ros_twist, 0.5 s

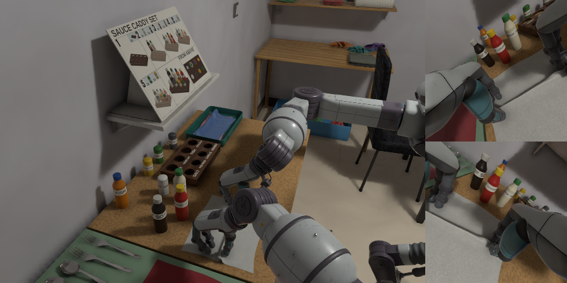R 739 223 19, 0 1 -100, 100 0 0, 3, tips 22 33 152, 29 52 151, 6 61 152. L 743 410 20, 1 0 -100, -100 -1 -1, 28, tips 21 -14 153, 30 -61 154, 6 -64 154. Base. Camera 525 982 768, 30 -79 -53, -94 -35 0

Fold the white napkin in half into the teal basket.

right_twist: {linear: {x: 0.000, y: 0.000, z: 0.000}, angular: {x: 0.00, y: 0.00, z: 0.00}}
right_gripper: {position: 0.000}
right_thumb: {thumb_x: 0.000, thumb_y: 0.018, thumb_z: -0.004}
right_index: {index_x: -0.001, index_y: -0.003, index_z: -0.003}
right_middle: {middle_x: 0.001, middle_y: -0.010, middle_z: -0.001}
left_twist: {linear: {x: 0.000, y: 0.000, z: 0.000}, angular: {x: 0.00, y: 0.00, z: 0.00}}
left_gripper: {position: 0.000}
left_thumb: {thumb_x: 0.004, thumb_y: -0.053, thumb_z: -0.013}
left_index: {index_x: -0.002, index_y: 0.029, index_z: -0.014}
left_middle: {middle_x: 0.002, middle_y: 0.022, middle_z: -0.009}
cmd_vel: {linear: {x: 0.000, y: 0.000}, angular: {z: 0.000}}
